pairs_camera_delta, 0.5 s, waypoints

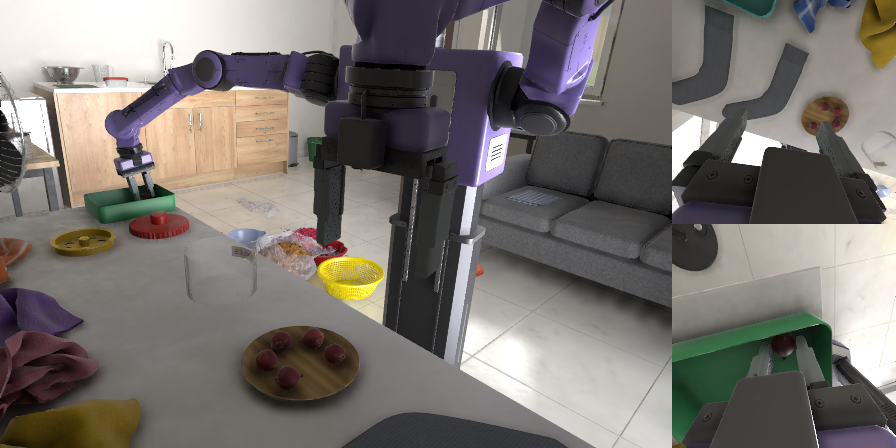R -575 -89 1378, 9 88 46, 73 -37 58, 33. L 36 18 418, -5 94 35, -81 -24 54, 94. Base. Camera 1234, 5 -94 -35

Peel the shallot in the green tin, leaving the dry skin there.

R: position x=+0 y=+0 z=+0 rotation rx=-0.1 ry=+0.0 rz=+0.0 grip=-6 | L: position x=+0 y=+0 z=+0 | base forward=+0 left=+0 turn_left=+0.0
